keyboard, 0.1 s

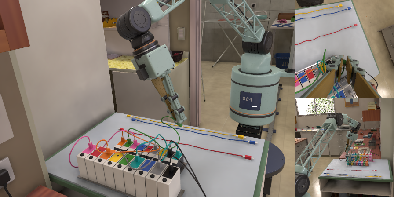R 78 383 768, 38 92 -12, 47 -30 -83, 10. Base. Camera 597, -3 38 93, 100 7 0

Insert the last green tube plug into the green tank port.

> a15 r3 s6 k1 q2 j3 x10
